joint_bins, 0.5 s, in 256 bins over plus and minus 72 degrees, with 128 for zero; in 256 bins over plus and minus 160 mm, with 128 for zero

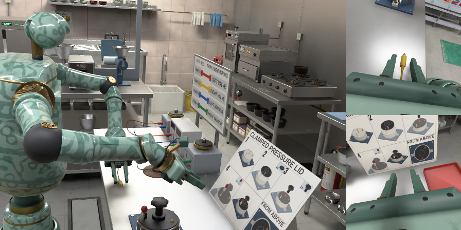R joints 115 87 -123 115 48 -38 -112, 536 -441 192, 83 1 -56, 0 -100 -1, 34. L joints 85 23 -125 106 -7 -6 -101, 360 -67 19, 2 -82 -57, -100 -2 0, 34. Torso joints 352. Base. Camera 154 -1380 708, 28 91 -29, 96 -27 7

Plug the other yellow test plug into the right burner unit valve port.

128 128 128 128 128 128 128 78 127 128 128 127 127 128 128 0 128 128 128 128
